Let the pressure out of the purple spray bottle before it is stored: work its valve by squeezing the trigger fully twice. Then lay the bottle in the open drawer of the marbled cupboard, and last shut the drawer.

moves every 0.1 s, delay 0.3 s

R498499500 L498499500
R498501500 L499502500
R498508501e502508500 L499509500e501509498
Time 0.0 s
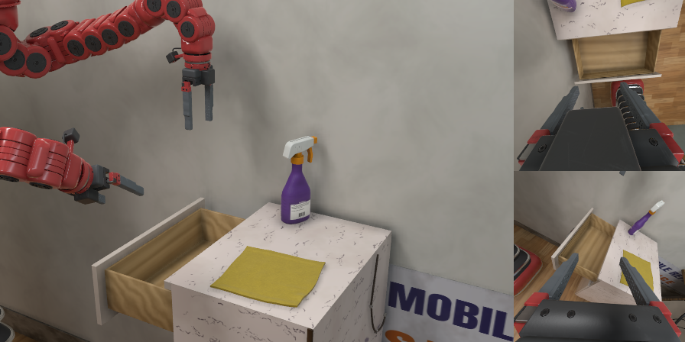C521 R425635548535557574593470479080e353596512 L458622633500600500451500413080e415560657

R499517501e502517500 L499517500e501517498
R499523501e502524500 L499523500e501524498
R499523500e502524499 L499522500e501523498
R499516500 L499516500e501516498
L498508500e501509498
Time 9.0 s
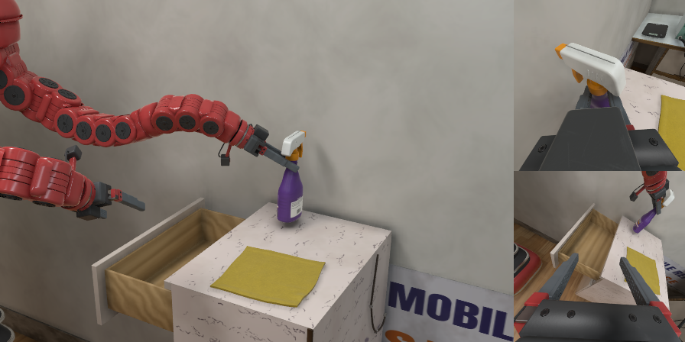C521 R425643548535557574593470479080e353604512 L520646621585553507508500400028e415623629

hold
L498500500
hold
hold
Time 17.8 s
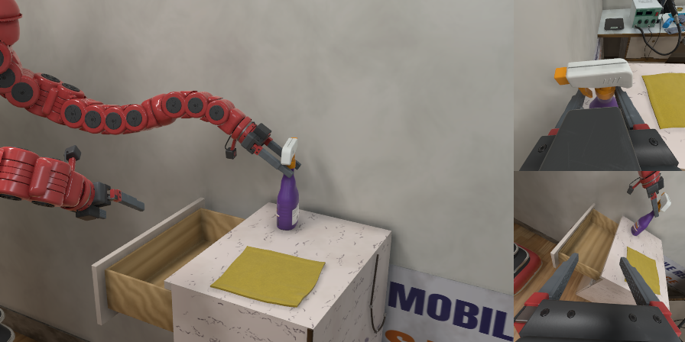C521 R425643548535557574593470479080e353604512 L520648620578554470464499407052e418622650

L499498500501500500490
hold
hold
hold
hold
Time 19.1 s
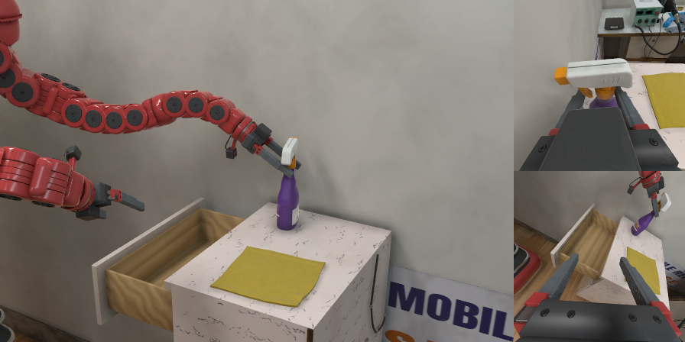C521 R425643548535557574593470479080e353604512 L520648620578555470464499407056e418621649

L499498500501500500512
L500498502
L500498503501500500513
L501498504
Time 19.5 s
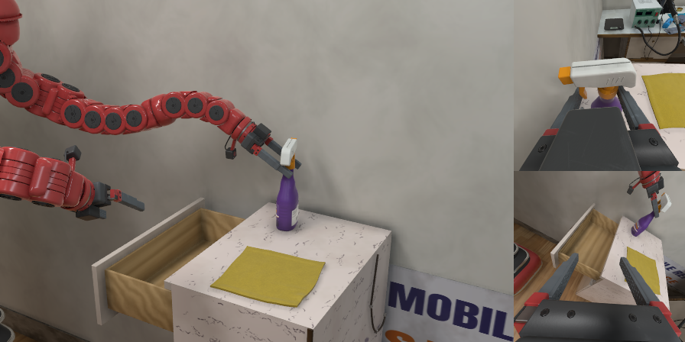C521 R425643548535557574593470479080e353604512 L520648619578554470464499407061e418622649

L500499505
L499503504
L497508503
L496514500
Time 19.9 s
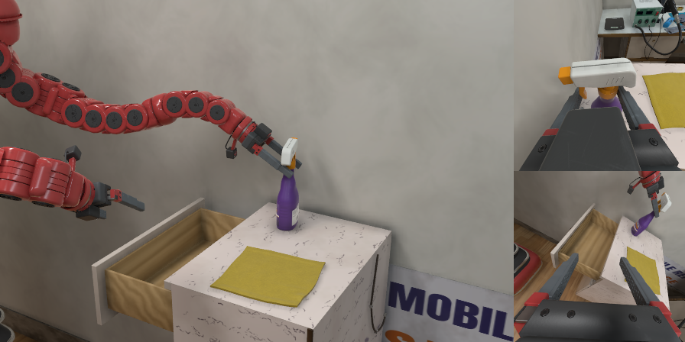C521 R425643548535557574593470479080e353604512 L520648620578555470464499407062e418621650

L496515498500500500496
L496512494
L495506491500500500471
L496501491
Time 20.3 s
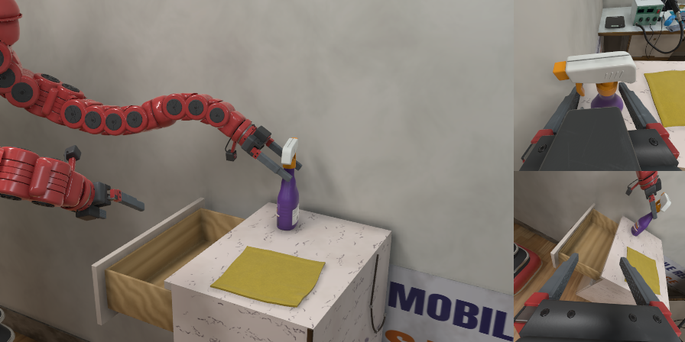C521 R425643548535557574593470479080e353604512 L520651621578555470464500407074e418623650

L496497493
hold
hold
hold
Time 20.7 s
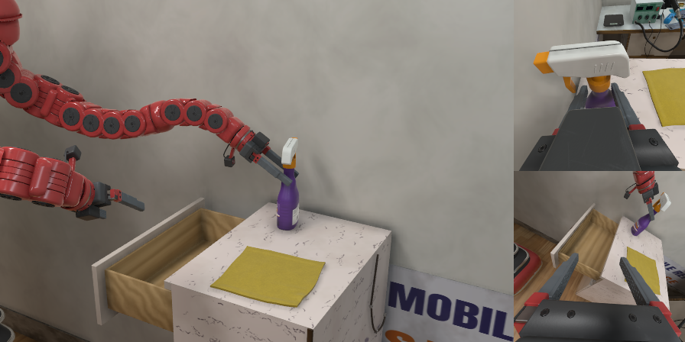C521 R425643548535557574593470479080e353604512 L519654618578555470464500407045e417625648

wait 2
L499497500
L499493500
L499490500500500500493
L499490500
hold
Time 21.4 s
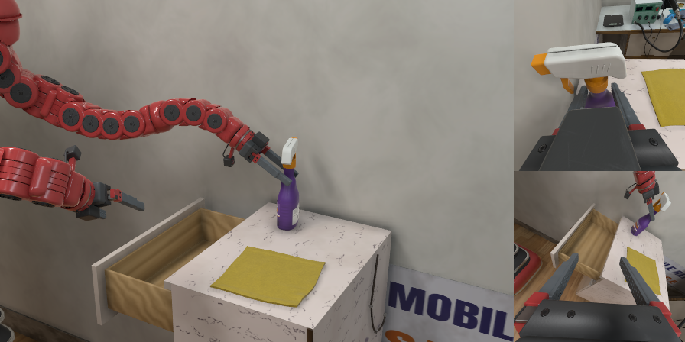C521 R425643548535557574593470479080e353604512 L518653618578555470464500407045e416625647

hold
hold
L499498500500500499472
hold
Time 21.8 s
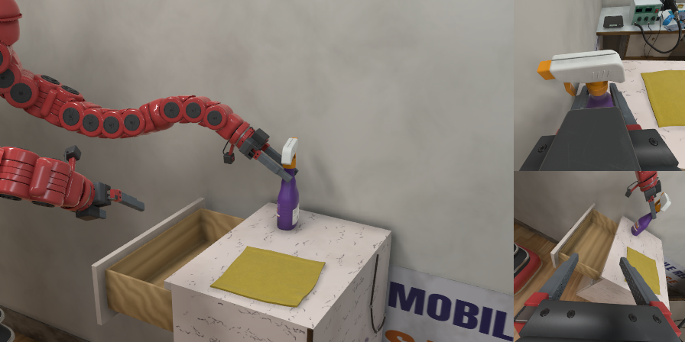C521 R425643548535557574593470479080e353604512 L518651618578555470464500407038e417624647

hold
hold
L499493500
L499484500
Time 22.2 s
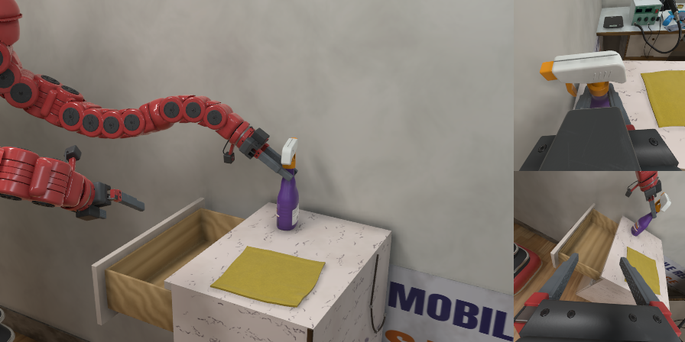C521 R425643548535557574593470479080e353604512 L518651618578555470464500407029e416624647

L499475500
L499470501
L498473501
L498481500
hold
